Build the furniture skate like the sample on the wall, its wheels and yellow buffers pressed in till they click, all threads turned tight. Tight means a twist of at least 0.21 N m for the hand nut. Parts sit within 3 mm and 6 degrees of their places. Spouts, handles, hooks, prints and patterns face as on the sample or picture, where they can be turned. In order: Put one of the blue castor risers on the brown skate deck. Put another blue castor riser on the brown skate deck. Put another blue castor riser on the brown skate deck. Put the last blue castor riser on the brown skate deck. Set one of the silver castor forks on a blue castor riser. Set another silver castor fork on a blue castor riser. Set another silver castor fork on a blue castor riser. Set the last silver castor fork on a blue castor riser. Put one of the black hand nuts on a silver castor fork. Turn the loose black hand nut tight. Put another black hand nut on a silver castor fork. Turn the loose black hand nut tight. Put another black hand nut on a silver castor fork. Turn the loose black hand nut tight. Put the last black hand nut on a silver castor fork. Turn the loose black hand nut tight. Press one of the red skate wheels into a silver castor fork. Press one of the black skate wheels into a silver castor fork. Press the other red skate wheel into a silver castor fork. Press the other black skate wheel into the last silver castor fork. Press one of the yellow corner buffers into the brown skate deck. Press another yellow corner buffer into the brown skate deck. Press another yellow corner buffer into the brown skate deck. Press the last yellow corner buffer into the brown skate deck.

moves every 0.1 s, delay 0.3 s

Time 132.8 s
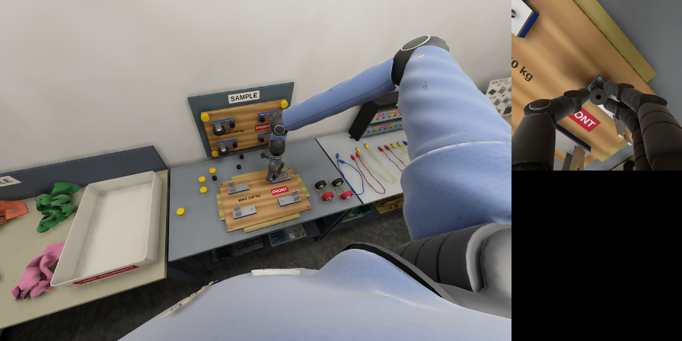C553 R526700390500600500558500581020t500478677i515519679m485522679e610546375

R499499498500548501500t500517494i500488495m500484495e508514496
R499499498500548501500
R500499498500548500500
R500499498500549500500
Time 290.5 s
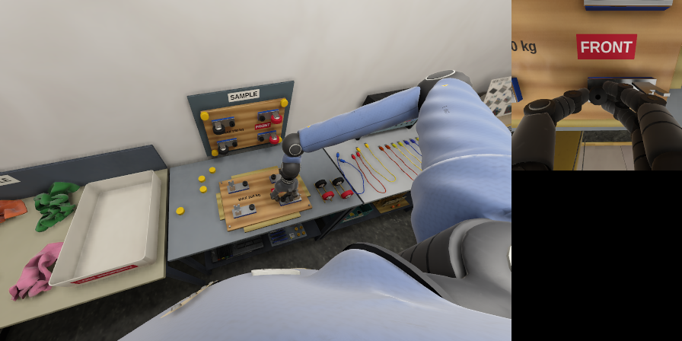C553 R536699355500600500599500512017t500479676i515518678m485518678e631562364

R500498500501549500500m500486495
R500498500501549500500e506505496
R500498500500549500500
R500498500500549500500e506504496
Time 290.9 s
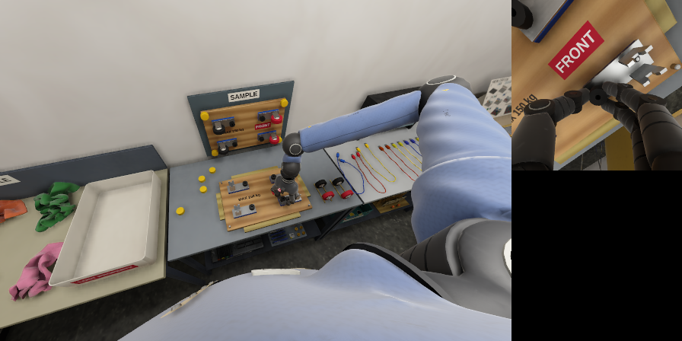C553 R536699355500600500581500442016t500479676i515518678m485518677e632565363

R501498499501548500500
R501498499501547500500e507505495
R501497499500547501500
R501497499500547500500e505503496
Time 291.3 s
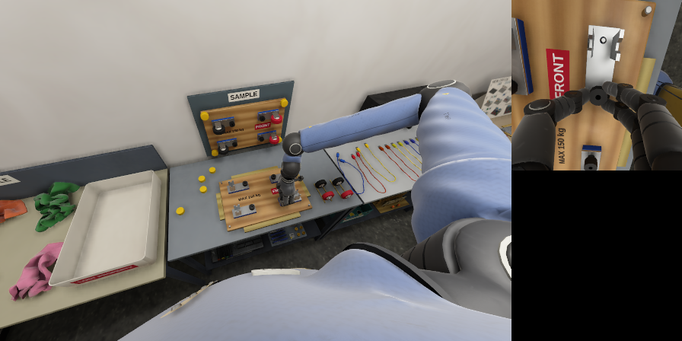C553 R537700356500600500521500402016t500480676i515518678m485518678e633568362

R500498498501543500500
R500498498501537500500
R500497498500534500500e504502497
R500498498500533500500
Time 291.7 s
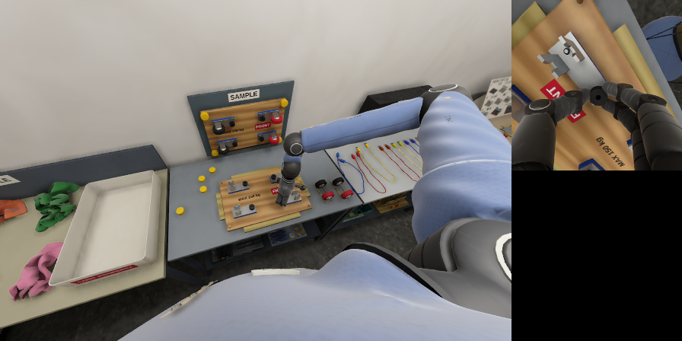C553 R537699356500600500453500412016t500480676i515518678m485518678e635570360

R500498498500533500500
R500497498500533500500e504501497
R500497498501533500500
R500497498501533500500
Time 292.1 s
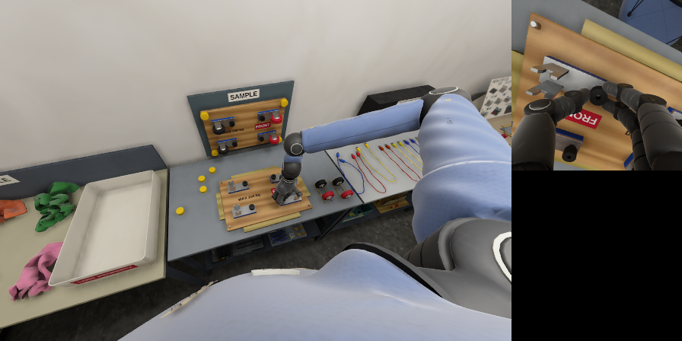C553 R537699355500600500415500447016t500480676i515518678m485518678e636571359

R500497498500533500500
R499498498500533500500e503501498
R499497498500533500500
R499497498500533500500
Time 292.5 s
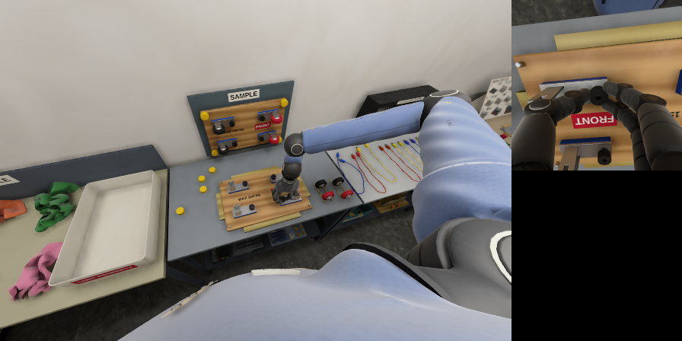C553 R537699355500600500400500494016t500480676i515518678m485518678e637573358

R499497498500533500500
R499497499500533500500e503503497
R499497499500533500500
R499497499500533500500e503500498
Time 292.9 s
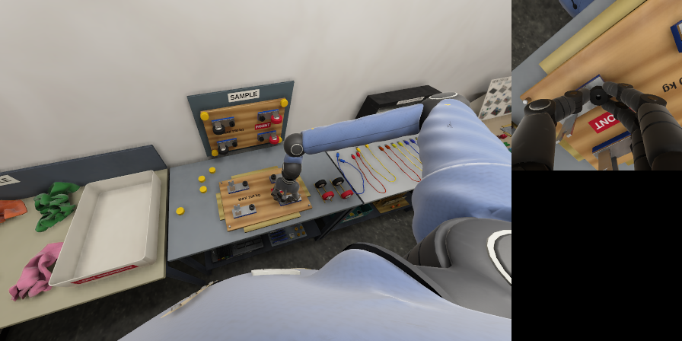C553 R537699355500600500410500543016t500480676i515518678m485518678e637574358

R499497499500533500500m500484494
R499497499500534500500
R499497499501534500500
R499497499501533500500e503501498
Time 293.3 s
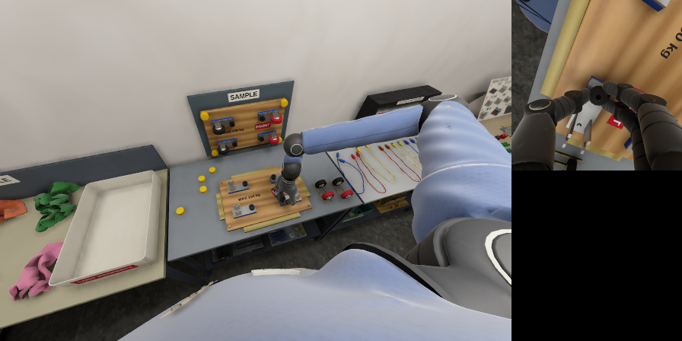C553 R537699355500600500441500581016t500480676i515518678m485518678e637576358

R499497499500523500500
R500497499500510500500
R499499499500497500500
hold
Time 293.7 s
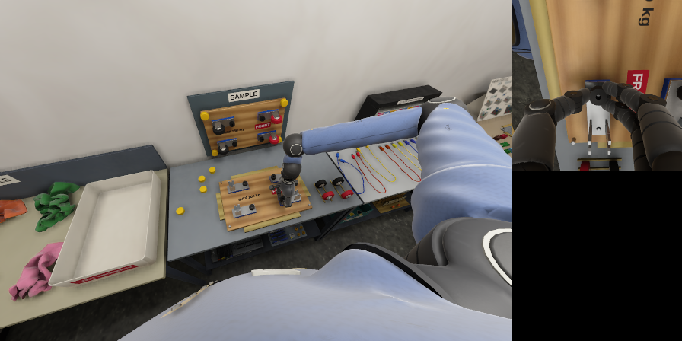C553 R537699354500600500485500599016t500480676i515518678m485518678e637577357

hold
hold
hold
Rt500514495i500490497m500488496
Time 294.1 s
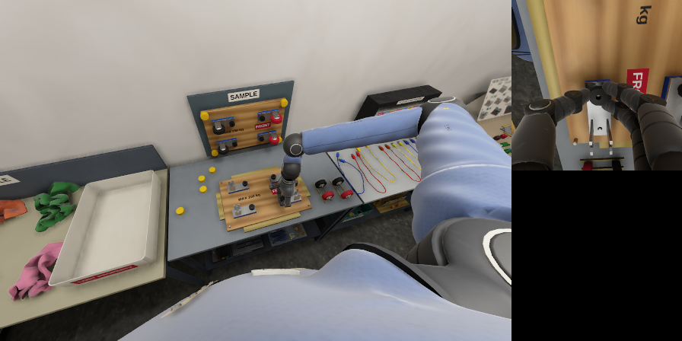C553 R537699355500600500484500599017t500479677i515518678m485519678e637577357

R499499499t500504499i500497499m500497499
Rt500499500i500501500m500501500
Rt500498500i500502500m500502500
R500497499t500497500i500503500m500503500
R500492499t500496500i500505500m500505500
R500478498t500488500i500513500m500513500
R501465498t500491500i500513500m500511500
R512461500i500508500m500507500
R526465501501499500500e530473480
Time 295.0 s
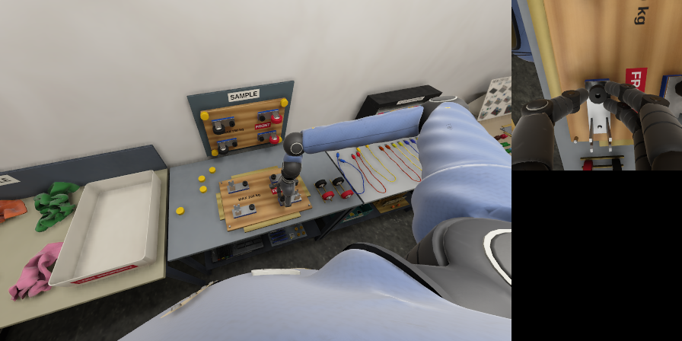C553 R537697354500600500485500599026t500475677i515523678m485523678e638576357

R540479503501498500500e538468472
R549494503501497500500e544476462
R553501505501497500500e546488454
R553502505501497500500
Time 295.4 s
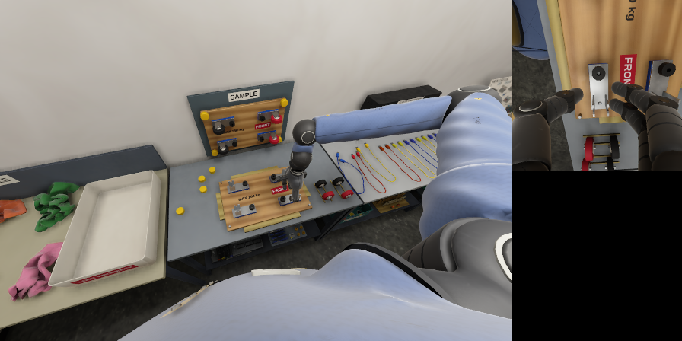C553 R545682355499600502483498599043t500467677i515533678m485532678e645567353

R552503504501497500500
R552503504501497500500
R552502504501497499500
R552502504501498499500
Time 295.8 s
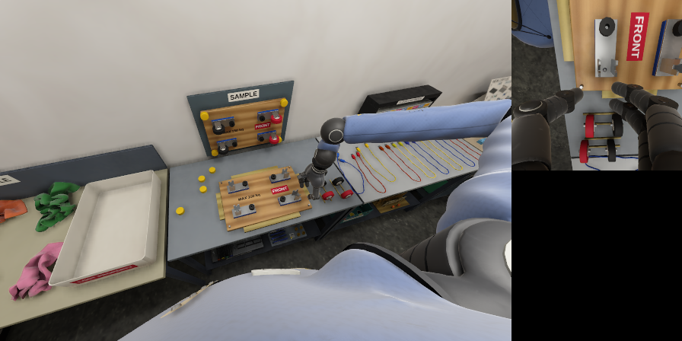C553 R567683358499600503479497598043t500467677i515533678m485532678e664560335

R552503504502498500500
R553503504502497500500
R552502504502497500500
R551502504501497500500
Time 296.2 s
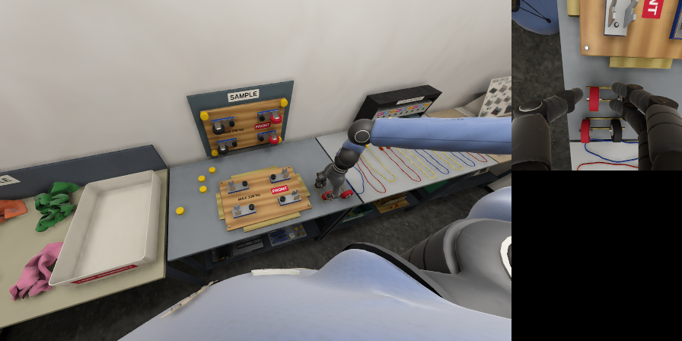C553 R590685360499600504475496597043t500467677i515533678m485532678e678558314

R549504504501498500500
R545505504502498500500
R531508502
R517510500501499499500
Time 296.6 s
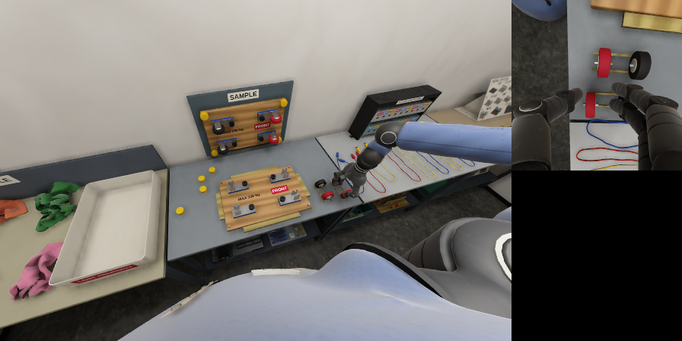C553 R613687363498600505470494595043t500467677i515533678m485532678e687556294

R506506500
hold
hold
hold
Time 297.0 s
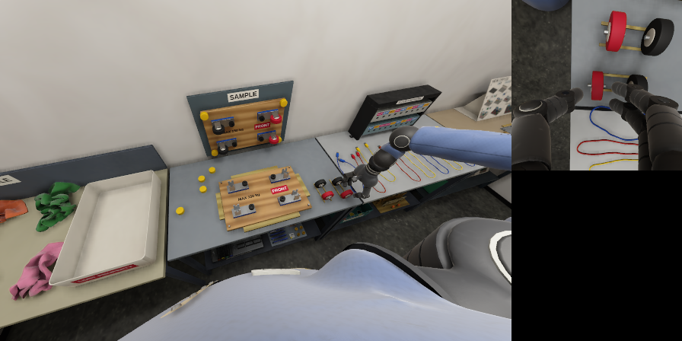C553 R625691364498600507469493595043t500467677i515533678m485532678e690555286

hold
R499499499
R499503500t500501500m500499500
R498510502t500506498i500496499m500495498
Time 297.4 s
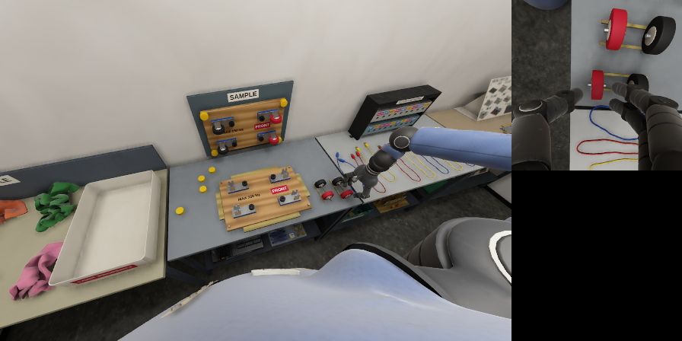C553 R625691364498600507469493595043t500467677i515533678m485532678e690555286

R498514502t500503500i500497500m500496500
R499514500t500505499i500496499m500496499
R499509499500500500500t500511497i500491498m500491498
R499503498t500502500i500499500m500498500
